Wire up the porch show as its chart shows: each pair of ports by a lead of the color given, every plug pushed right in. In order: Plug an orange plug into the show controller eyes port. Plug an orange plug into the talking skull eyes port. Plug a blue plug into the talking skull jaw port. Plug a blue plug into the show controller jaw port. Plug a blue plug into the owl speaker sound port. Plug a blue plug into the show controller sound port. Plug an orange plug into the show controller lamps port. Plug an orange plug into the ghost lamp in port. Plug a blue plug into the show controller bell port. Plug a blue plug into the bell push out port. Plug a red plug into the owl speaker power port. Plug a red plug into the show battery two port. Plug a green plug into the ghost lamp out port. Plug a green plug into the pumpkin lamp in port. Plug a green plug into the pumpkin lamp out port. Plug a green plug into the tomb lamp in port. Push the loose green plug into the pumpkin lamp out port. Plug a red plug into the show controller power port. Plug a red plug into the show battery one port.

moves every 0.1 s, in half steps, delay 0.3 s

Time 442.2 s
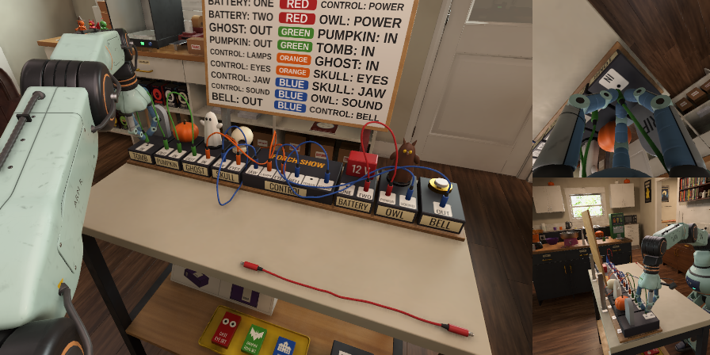C534 R409598453502599517509483598010t500487646i510506646m489507646e427537358

Ri483491489
hold
hold
hold
hold
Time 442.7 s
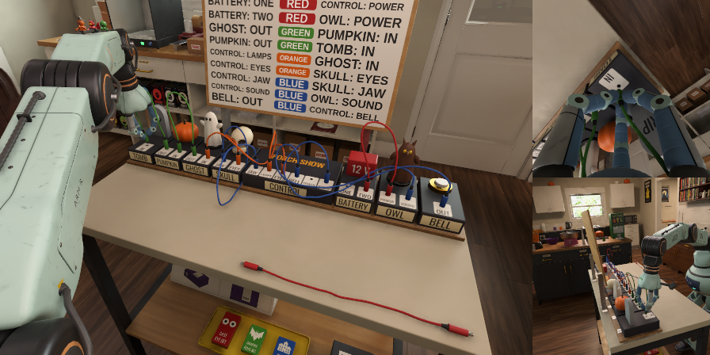C534 R409598453502599517509483598006t500488644i509505644m491506644e427537358

hold
R498496499496500505500
R497492497492500509500
R499492497492500509500e499568513
R500494496495500507500e495574515
R498498495e496548509
Re498518504
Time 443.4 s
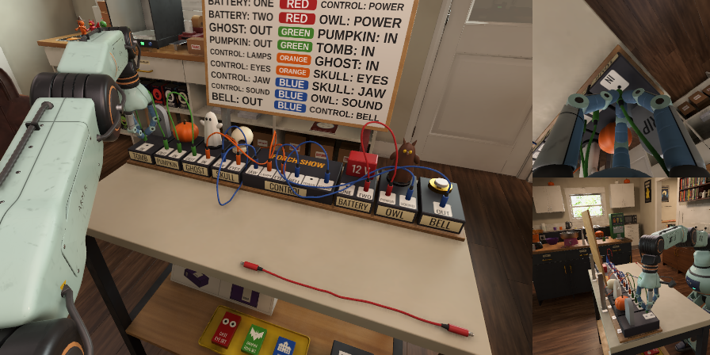C534 R409597453497599513510487599006t500488644i509505644m491506644e427542359

hold
Ri484490489m517488487
hold
R503500497 B500502500
R508500497 B500504500
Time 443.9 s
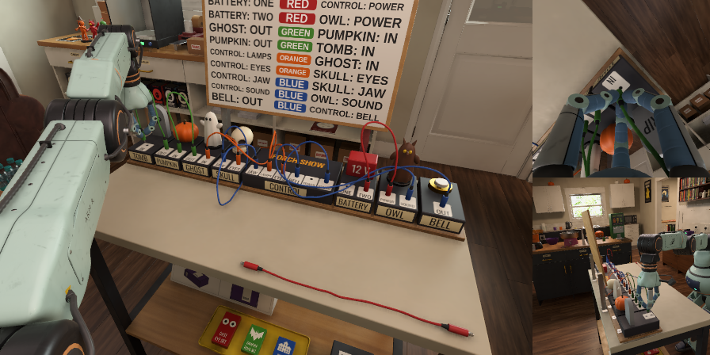C534 R408597452495599512510489599006t500488644i509505644m491506644e426553361

R507502499 B500505500
R507500499 B500504500
hold
hold
R499496502
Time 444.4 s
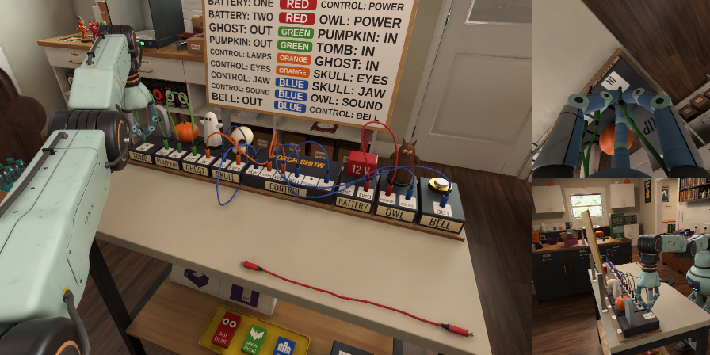C534 R408597452495599512510489599006t500488644i509505644m491505644e425558362

R496492505
R497490503e507428490
R499490497e510422487
R499492493e508430486
R499492488
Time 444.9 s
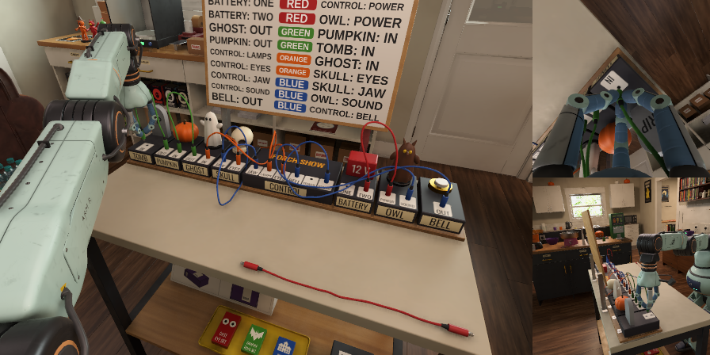C534 R408596453495599512510489599006t500488644i509505644m491505644e425554362

R500492485
R502492481
R502494477
R502496470
R504496467
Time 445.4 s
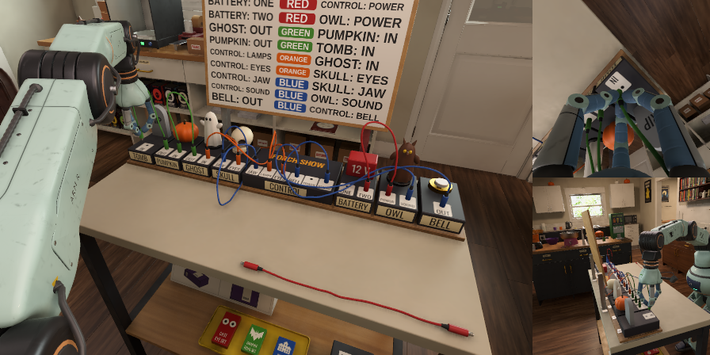C534 R408594450495599512510489599006t500488644i509505644m491505644e428534358

R504496467
R503498479
R501498492
Rt500514492i484491490m516487488
hold
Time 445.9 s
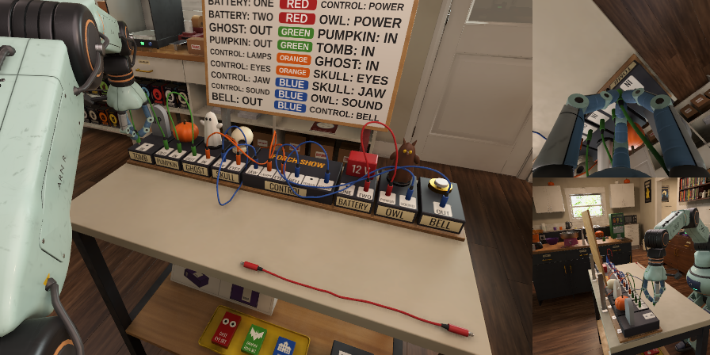C534 R408593442495599512510489599006t500488644i509505644m491505644e430519351

hold
R502498501 B500501500
R504498500 B500503500
R508500497 B500505500
R511500496 B500506500
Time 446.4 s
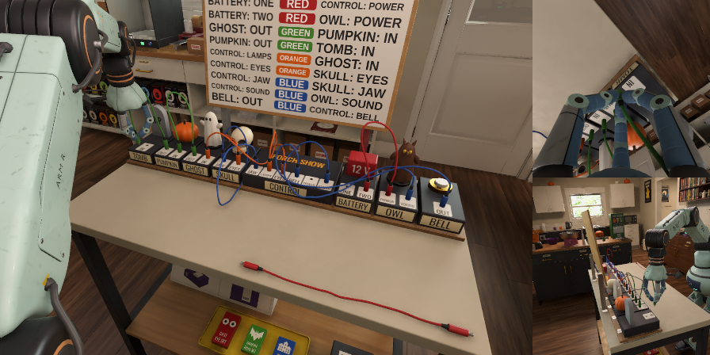C534 R409593441495599512510489599006t500488645i509505644m490505644e431518350

R513500495 B500507500
R518500495 B500509500
R520498494 B500511500
R521498492 B500512500
R524500491 B500513500
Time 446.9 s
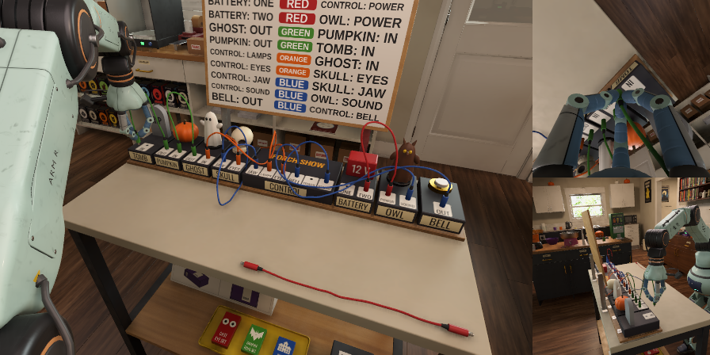C534 R409593442495599512510489599006t500488645i509505644m490505644e430516351

R526500490 B500514500
R528498491 B500515500
R528500491 B499515500
R531500490 B499516500
R530498487 B500516500
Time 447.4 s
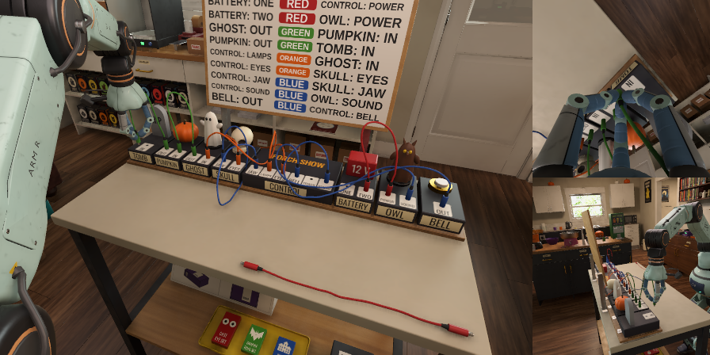C534 R408593442495599512510489599006t500488645i509505644m490505644e427512351

R531500490 B500516500
R530500491 B500516500
R529498489 B500516500
R529498489 B500515500
R528500491t500515491i485491490m517487487 B500515500
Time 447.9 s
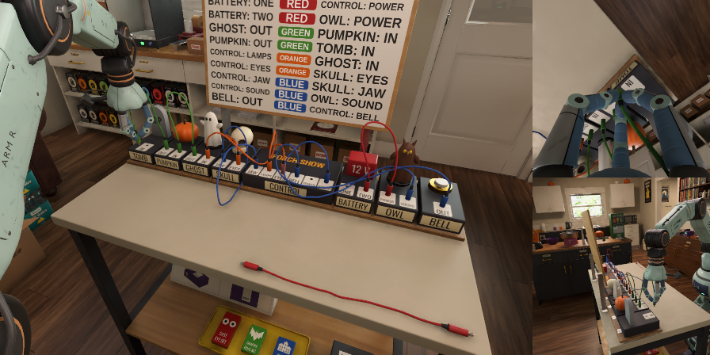C534 R409593442495599512510489599006t500488645i509505644m490505644e423508351

R526498492 B500514500
R523500493 B500512500
R523500493 B500511500
R521498492 B500510500
R516498494 B500509500
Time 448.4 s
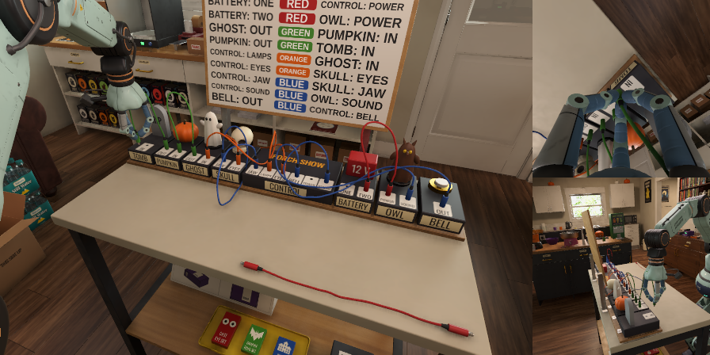C534 R408593442495599512510489599006t500488644i509505644m490505644e418505352

R512500497 B500507500
R511500496 B500506500
R508500497 B500504500
hold
hold
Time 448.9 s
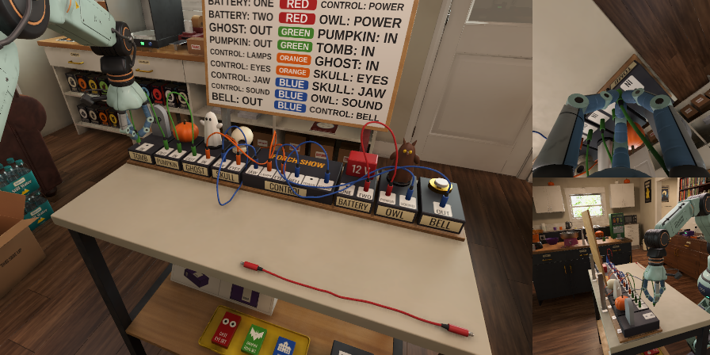C534 R408593442495599512510489599006t500488644i509505644m490505644e416504352

R503498499
hold
hold
R500506515i486491491
R500512530497500501500
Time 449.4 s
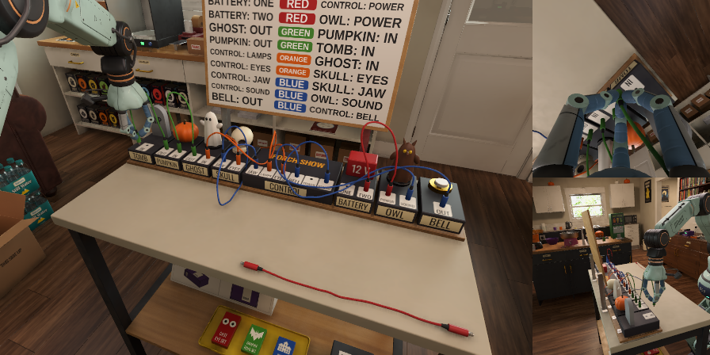C534 R409593442495599512510489599006t500488644i509505644m490505644e415503352

R499516537497500503500
R500516535498500504500
R501514527499500502500
R501512518499500502500
R500506511
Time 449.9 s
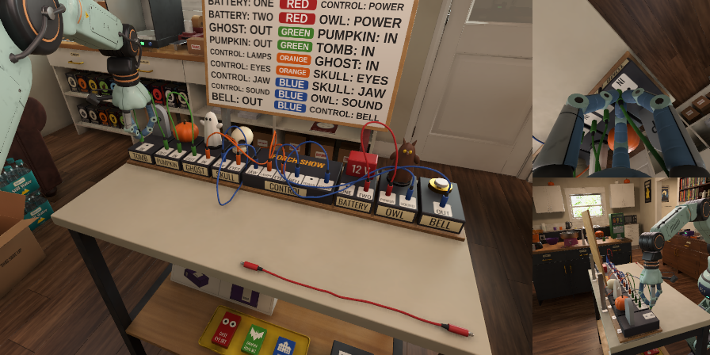C534 R408596448494599510510491599006t500488644i509505644m490505644e415509357

hold
hold
hold
hold
hold
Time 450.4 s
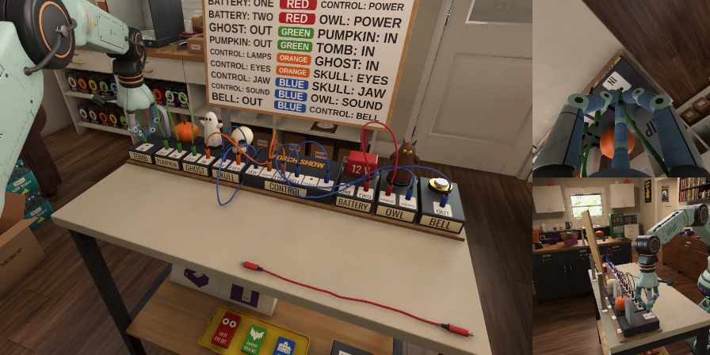C534 R408597451493599509510491599006t500488644i509505644m490505644e415515361

hold
R499502502
R500504504
R499504506
R499504506
R499506506
R500506504
R501506503
